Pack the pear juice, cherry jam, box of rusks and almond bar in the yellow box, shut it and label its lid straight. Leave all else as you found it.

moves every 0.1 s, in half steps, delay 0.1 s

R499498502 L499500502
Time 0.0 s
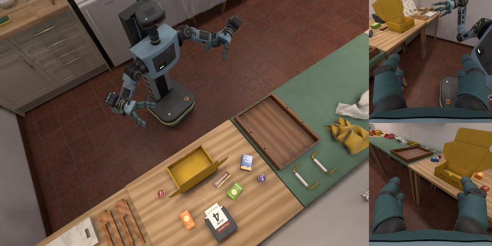C565 R432727370591527468470489405112t519434631i519566631m481566631r481434631e366781415 L533727476441534427421493561112t519566631i519434631m481434631r481566631e541770552

R499496502 L499496502
R498490500e500492500 L499490502e500492500
R498482500e500482500 L498482500e500482500
R498472500e500472502 L498472500e500472500
R499462502e500464502 L499462502e500462500
R499452502e500454500 L499452502e500454500
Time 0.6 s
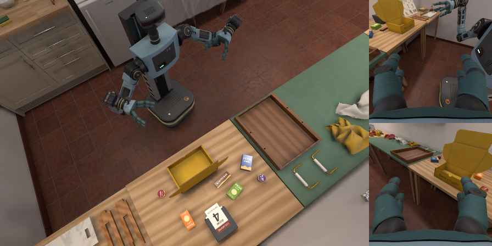C565 R432723370591527468470489405112t519434631i519566631m481566631r481434631e366777414 L533723476441534427421493561112t519566631i519434631m481434631r481566631e541766552

R500444502e499446496 L500444502e501446498
R500436502e496438493 L500436502e505440497
R500436502e496438493 L499436502e505440497
R499440502e499444496 L498442500e502444500
R499446502e500448500 L498446500e500448500
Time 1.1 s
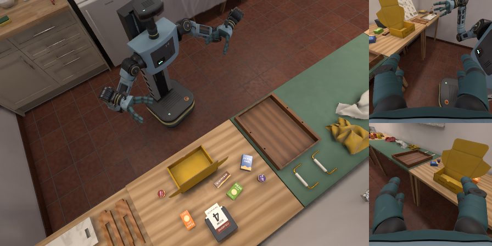C565 R433711370590527467470489405112t519434631i519566631m481566631r481434631e366765413 L533711476441535427421493561112t519566631i519434631m481434631r481566631e542754551

R499448502e500448500 L499448502e500448500
R499450502e500450502 L499450502e500450500
R499448502e500450500 L499448502e500450500
R498448500e502450500 L499448502e500450498
R498450500e502450501 L499450502e500450498
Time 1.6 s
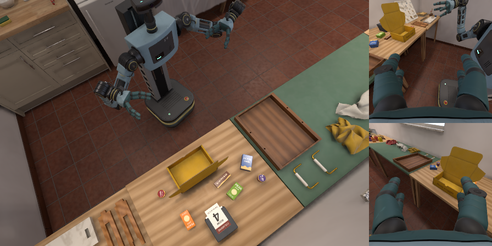C565 R432700370591527468470489405112t519434631i519566631m481566631r481434631e366754413 L533700476441534427421493561112t519566631i519434631m481434631r481566631e542743551

R498448500e500448500 L499448502e500448500
R499448502e500448500 L498448500e500448500
R499448502e500448500 L499448502e500448500
R499446502e500448500 L499446502e500448500
R499446502e500448500 L500448502e500448500
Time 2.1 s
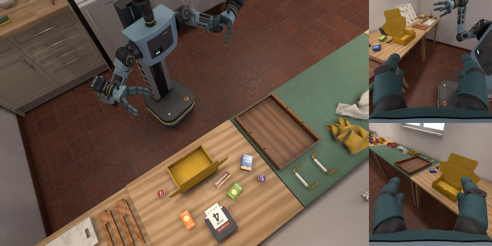C565 R432689370591527468470489405112t519434631i519566631m481566631r481434631e366743413 L533689476441534427421493561112t519566631i519434631m481434631r481566631e542732551

R499448502e500448500 L499448502e500450500
R499450502e500452502 L499452502e500452500
R499448502e500450500 L499448502e500450498
R499446502e500448500 L498446500e500448498
R499444502e500446500 L498444500e500446500
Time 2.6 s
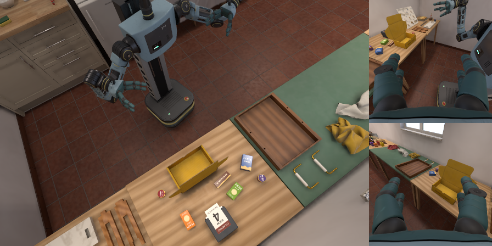C565 R432678370591527467469489405112t519434631i519566631m481566631r481434631e366732413 L533678476441534427421493561112t519566631i519434631m481434631r481566631e542721551

R499446502e500446500 L499446502e500446500
R499448502e500448500 L499448502e500448500
R499450502e500450502 L499450502e500450500
R500448502e500450502 L499450502e500450500
R500446500e500448500 L499448502e500448500
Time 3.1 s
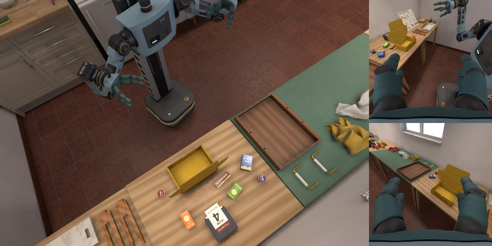C565 R432666370591527468470489405112t519434631i519566631m481566631r481434631e366720413 L533667476441534427421493561112t519566631i519434631m481434631r481566631e542710551

R498446500e500448500 L499446502e500448500
R499446502e500448500 L499446502e502446500
R499448502e500450502 L499448502e500448500
R499454502e501454506 L499454502e496452501
R499462502e504462509 L499462502e494460501
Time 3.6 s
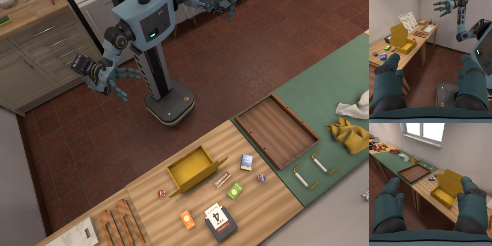C565 R432655370591527467470489405112t519434631i519566631m481566631r481434631e366709414 L533655476441534427421493561112t519566631i519434631m481434631r481566631e541699551

R499474502e502472508 L499474502e496470501
R499484502e501484504 L499484502
hold
hold
hold
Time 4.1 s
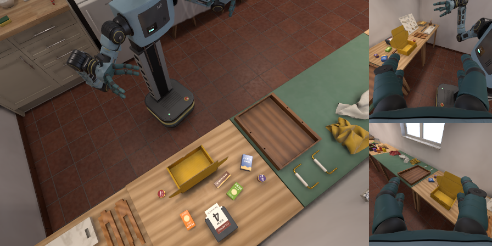C565 R432651370591527468470489405112t519434631i519566631m481566631r481434631e367706415 L533651476441534427421493561112t519566631i519434631m481434631r481566631e541695552

hold
L496496501501500504500
L492490500501498512500
L485478498502498524500
L478466495506496540500e500500506
L472454495510496555500e499500511
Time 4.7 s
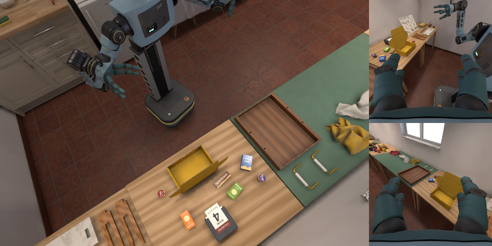C565 R432651370591527468470489405112t519434631i519566631m481566631r481434631e367706415 L532649475438530427422485560112t519566631i519434631m481434631r481566631e541695552

L468442496514498573500e499498513
L467430498520502588500e497500511
L469418500526506605500e497500511
L476406502534512619500e495502514
L487398505542520634500e495502514
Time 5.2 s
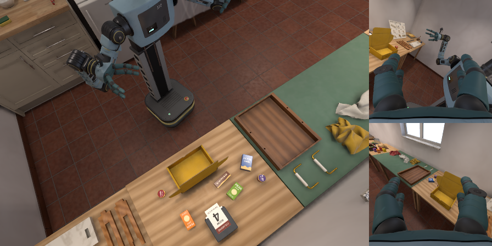C565 R432651370591527467470489405112t519434631i519566631m481566631r481434631e366706415 L525634474429500429446435554112t519566631i519434631m481434631r481566631e540694554

L502394508549530646500e494502516
L522396507557542659500
L544402503563556668500
L567414496565568675500
L587432486564580682500e494500516
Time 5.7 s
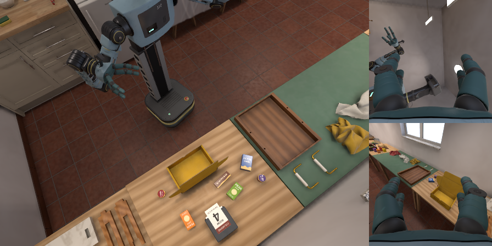C565 R432651370591527468470489405112t519434631i519566631m481566631r481434631e366706415 L529611475441450437552416518112t519566631i519434631m481434631r481566631e539694559

L605460476564588688500e492504517
L616490462559596693500e492504517
L621524447551594702500
L611558433544582699500
L597592426545566695500
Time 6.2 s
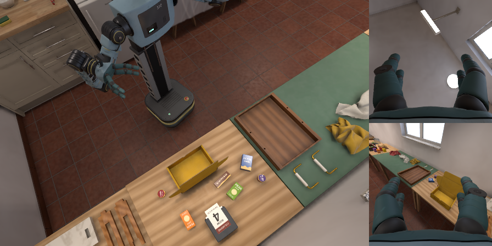C565 R433651370591527468470489405112t519434631i519566631m481566631r481434631e366706415 L553606467493428431576541449112t519566631i519434631m481434631r481566631e538694562

L580624426549554688500
L554652435554544682500
L520672450558534673500e508474515
L484680471561526662500
L455676493563518645500
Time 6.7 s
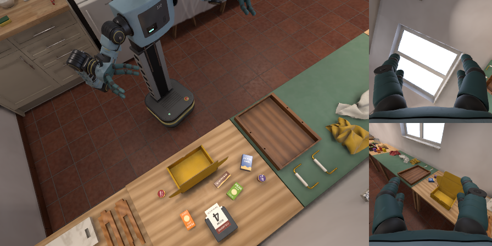C565 R432651370591527467469489405112t519434631i519566631m481566631r481434631e366706415 L567636452532483407454583469112t519566631i519434631m481434631r481566631e539691564

L433660513565512626500
L422640528564508608500
L421616540560506590500
L427592545553504573500e505482505
L439568544545502555500e504488501
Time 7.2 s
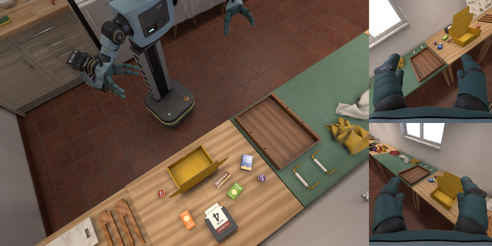C565 R432651370591527468470489405112t519434631i519566631m481566631r481434631e366706415 L553669456512546412403524499112t519566631i519434631m481434631r481566631e539686568

L454546536535500539500
L471528526522500523500
L485514514
L494504508505502505500
hold
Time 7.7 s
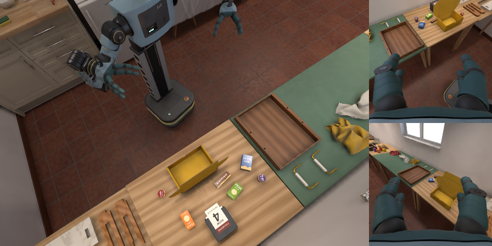C565 R432651370591527468470489405112t519434631i519566631m481566631r481434631e366706415 L545678462499564423400500502112t519566631i519434631m481434631r481566631e540685568

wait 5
L499498502
hold
hold
hold
R506494509503496495500
R518488520512490489500e496496499
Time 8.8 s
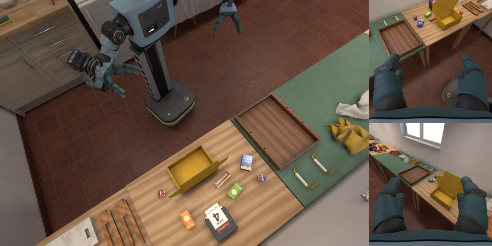C565 R432651370591527468470489405112t519434631i519566631m481566631r481434631e367706414 L545678462498564424400500503112t519566631i519434631m481434631r481566631e540684568

R532478537522482482500e491492498
R545468557537474474500e487488497
R556456575553466466500e484486496
R558446591572456459500e483484496
R556434601592448456500e481480497
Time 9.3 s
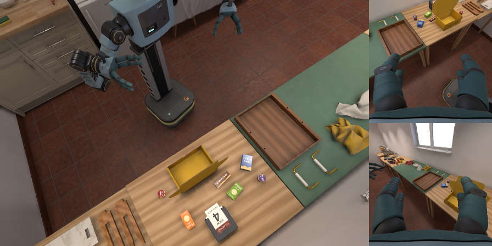C565 R441645381598516489486516402112t519434631i519566631m481566631r481434631e364703414 L545678462498564424400500503112t519566631i519434631m481434631r481566631e540684568

R549422603615442459500e480476495
R536410594639434463500e480472493
R525404574664428471500e478470493
R518402539685424480500e478468493
R519412495704422492500e480466493
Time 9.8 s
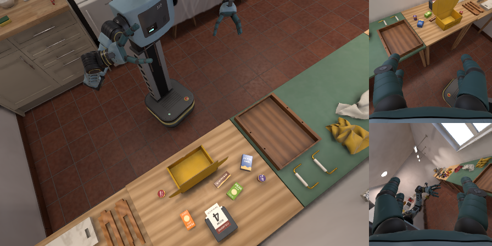C565 R451626401592477531534586462112t519434631i519566631m481566631r481434631e359696412 L545678462498564424400500503112t519566631i519434631m481434631r481566631e540684568

R528434446719420503500e479466491
R543474400731420510500e481464490
R561526367742424518500e481462490
R578590352747432522500e483460492
R586656359750442528500
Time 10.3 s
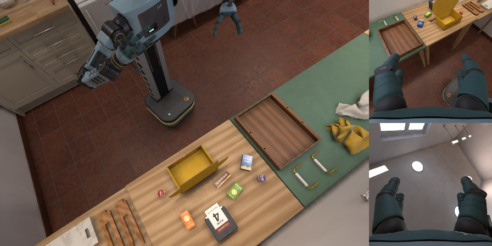C565 R459618384581442504508519598112t519434631i519566631m481566631r481434631e355688410 L545678462498564424400500503112t519566631i519434631m481434631r481566631e540684568

R585714386749456530500
R572762426742472536500
R547804474727490548500
R512838524703504569500e488462493
R470842576676510584500
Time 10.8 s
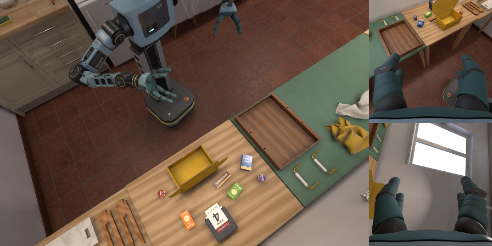C565 R475669364594504466503400499112t519434631i519566631m481566631r481434631e352680409 L545678462498564424400500503112t519566631i519434631m481434631r481566631e540684568

R431812618651508590500
R406758641629506587500
R396696646611504579500
R402640634589502566500e499470490
R414592610569500553500e503474489
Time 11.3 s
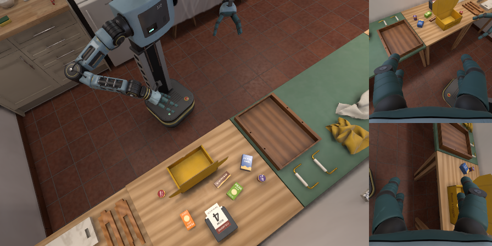C565 R460730390566575505545466418112t519434631i519566631m481566631r481434631e351676408 L545678462498564424400500503112t519566631i519434631m481434631r481566631e540684568

R438554580547500538500
R462526547526498522500
R483508521511498510500
hold
hold
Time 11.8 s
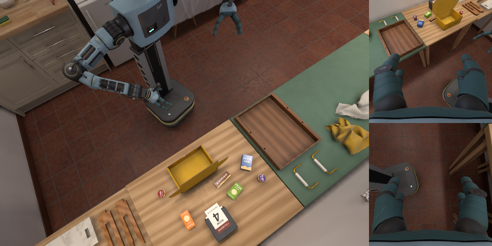C565 R449740404549583527549500413112t519434631i519566631m481566631r481434631e351674407 L545678462498564424400500503112t519566631i519434631m481434631r481566631e540685568

R498498500500500500500
hold
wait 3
R497496503
hold
R497498503
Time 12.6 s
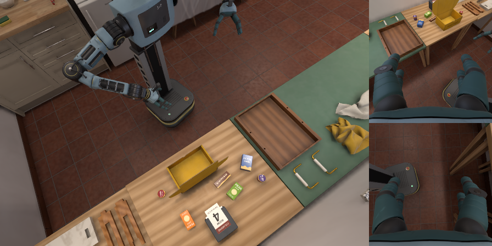C565 R449740404548583528549500413112t519434631i519566631m481566631r481434631e351674408 L545678462498564424400500503112t519566631i519434631m481434631r481566631e540685568

hold
hold
B501499500
B505497499
B512493497
B520488495
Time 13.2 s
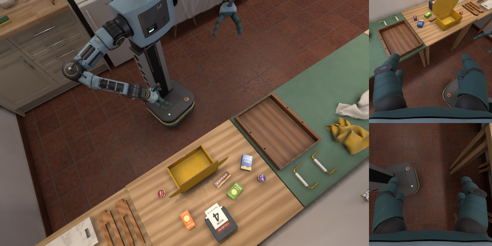C565 R449739402549583527549500413112t519434631i519566631m481566631r481434631e351674405 L545678460497564423400500503112t519566631i519434631m481434631r481566631e541685565

B527483493
B533480492
B538476490
B543473489
B548470488
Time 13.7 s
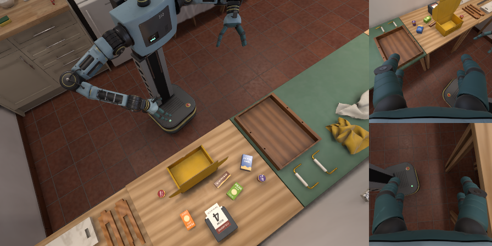C565 R450740380549583526546500411112t519434631i519566631m481566631r481434631e352674387 L548678435495564424400500506112t519566631i519434631m481434631r481566631e547685540

B552468487
B555465486
B558463486
B560462485
B561462485
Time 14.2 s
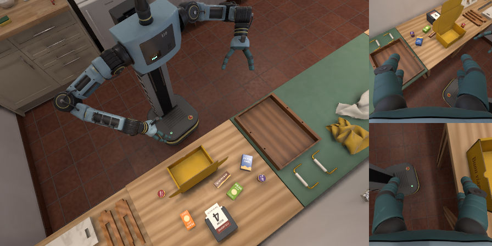C565 R450740344551583523541500409112t519434631i519566631m481566631r481434631e353674356 L551678394491564424401500512112t519566631i519434631m481434631r481566631e556685499

B561461484
B561461485
B560462485
B558464486
B554466486
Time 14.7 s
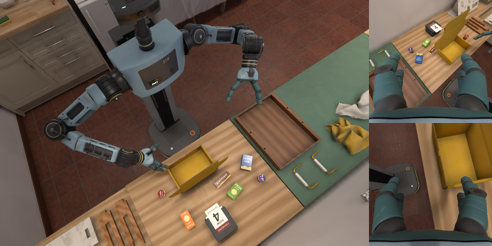C565 R448740305552583520536500407112t519434631i519566631m481566631r481434631e352674324 L552678349487565425401500517112t519566631i519434631m481434631r481566631e562685455

B551468487
B547471488
B542474489
B537477491
B531480492
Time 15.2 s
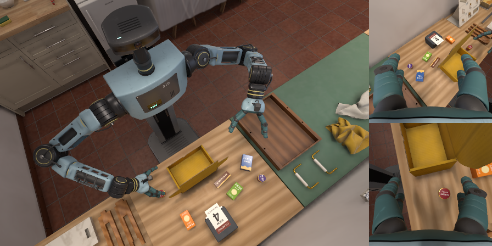C565 R446740277553583518532500405112t519434631i519566631m481566631r481434631e350674299 L551678316483565426402500521112t519566631i519434631m481434631r481566631e566684422

B525484494
B518489495
B512493497
hold
hold
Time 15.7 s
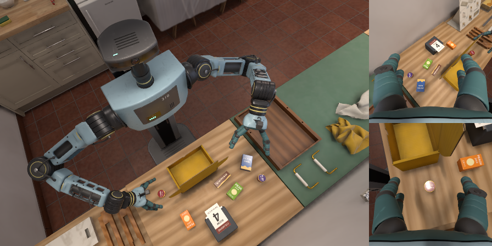C565 R444740266553583517531500405112t519434631i519566631m481566631r481434631e349674291 L550678304482565426403500523112t519566631i519434631m481434631r481566631e566684409

hold
hold
hold
hold
L498520492502504500500t500488500i500512500m500512500r500488500
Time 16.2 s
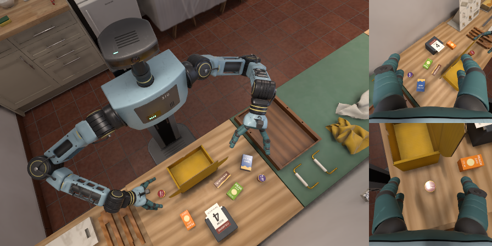C565 R444740267553583517531500405112t519434631i519566631m481566631r481434631e349674291 L550678305482564426403500523112t519566631i519434631m481434631r481566631e567685409

L498540484504510499500
L498570469506518499500t500489500i500511500m500511500r500489500
L499590457505524497500t500489499i500510499m500510499r500490499
L499606449507528496500t500489500i500511500m500511500r500489500
L499612447507528496500t500489500i500511500m500511500r500489500
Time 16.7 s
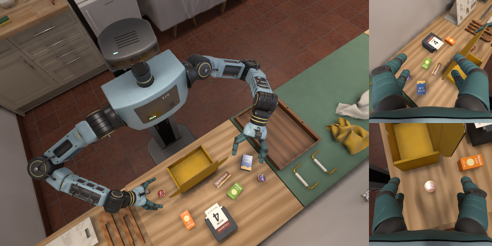C565 R444740267553583517531500405112t519434631i519566631m481566631r481434631e349674291 L550693298474567431406500535081t519548631i519450631m481450631r481550631e565691404

L499614447507528496500t500496500i500507500m500506500r500493500
L499616447507528496500t500485499i500523498m500523498r500477498
L499616447507528494500t500496500i500505500m500505500r500495500
L499616447507528494500t500484498i500523496m500523496r500477496
L499616447505528495500t500506500i500492500m500493500r500508500
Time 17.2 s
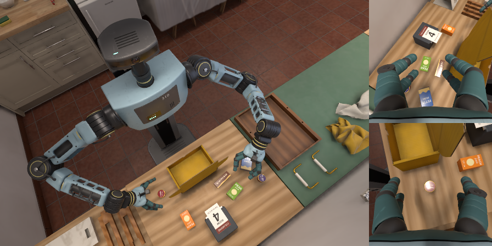C565 R444740267553583517531500405112t519434631i519566631m481566631r481434631e349674291 L550718286462572442416499555051t519535631i519467631m481467631r481533631e561699391

L499614447505526495500
L497610449505524495500i500487501m500487501r500513501
L496602452505522495500
L497582462503518495500
L497562472501512496500
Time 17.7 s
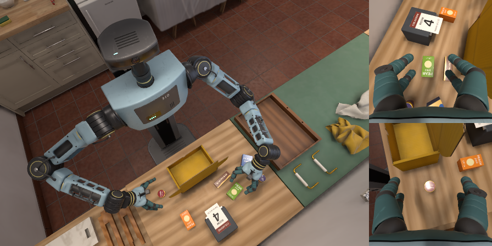C565 R444740267553583517531500405112t519434631i519566631m481566631r481434631e349674291 L549741275454575453428499569065t519541631i519460631m481460631r481540631e555704375

L499534486
hold
L500502502
hold
L500500502500500500500
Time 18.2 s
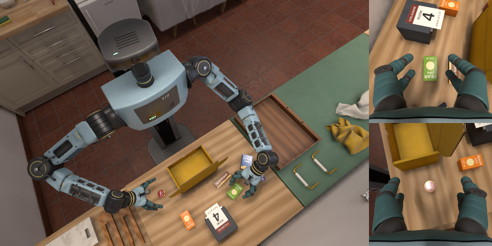C565 R444740267553583517531500405112t519434631i519566631m481566631r481434631e349674291 L549745273453575454429500571065t519541631i519459631m481459631r481541631e554704373

hold
hold
hold
L498516499
L494536493
L491558490500502500500
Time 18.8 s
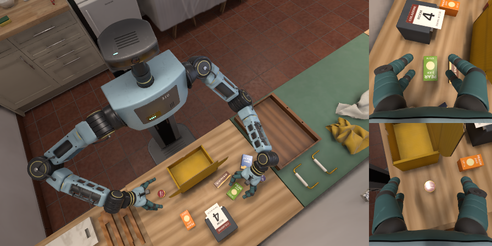C565 R444740267553583517531500405112t519434631i519566631m481566631r481434631e349674291 L548747273453575454430500571065t519541631i519459631m481459631r481541631e553705372

L489568488
L489566490
L490556492
L490546494
L493538496t500494500i500506500m500506500r500494500
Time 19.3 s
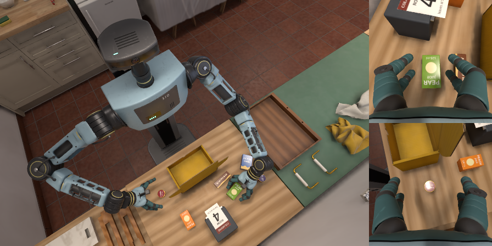C565 R444740267553583517531500405112t519434631i519566631m481566631r481434631e349674291 L546760270453575454430500572065t519541631i519459631m481459631r481541631e548707367

L493534498t500488500i500512500m500512500r500488500
L495528497t500488500i500512500m500512500r500488500
L496518499t500497500i500506500m500506500r500494500
L498508500t500495499i500510498m500510498r500490498
Lt500494498i500512497m500512497r500487497
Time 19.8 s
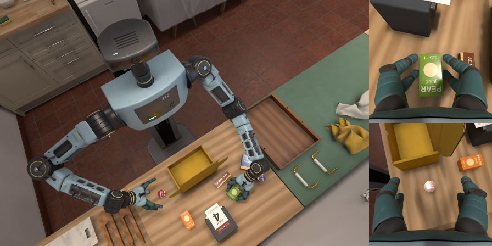C565 R444740267553583517531500405112t519434631i519566631m481566631r481434631e349674291 L545767269453575454430500572044t519531631i519470631m481469631r481531631e546708365

hold
Lt500493499i500509498m500514497r500485497
Lt500503501i500493502m500502500r500498500
Lt500504502m500502501
Lr500497501
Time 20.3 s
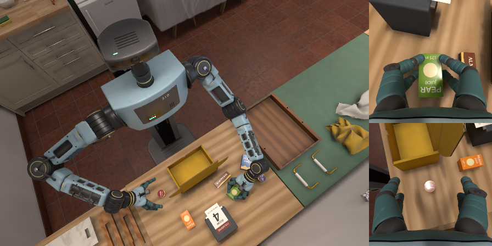C565 R444740267553583517531500405112t519434631i519566631m481566631r481434631e349674291 L545767269453576454430500572030t519525630i519479629m481470631r481530631e546708365

Lm500504500
Lr500495500
R497508503t500512500i500488500m500488500r500512500 L500488502m500505500
R492524502 L501466504r500495499
R488536501t500511500i500489500m500489500r500511500 L507444513m500506499r500494499
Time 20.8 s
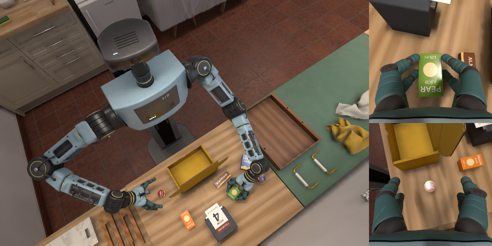C565 R444741267553583517531500405104t519440632i519561632m481561632r481439632e349674291 L545766269453576454430500572039t519528631i519472631m481469632r481530632e547708365

R486540501500502500500t500510499i500490499m500490499r500510499 L518432531501502504500
R488532501t500511500i500489500m500489500r500511500 L531432556501502506500m500507499r500493499
R492518502t500511500i500489500m500489500r500511500 L542438584504504507500m500507499
Rt500505500i500489500m500489500r500512500 L543444607504504509500m500507498e542484586
R499500504t500505500i500496500m500496500r500504500 L536446619504504509500m500508498r500492498e541480599
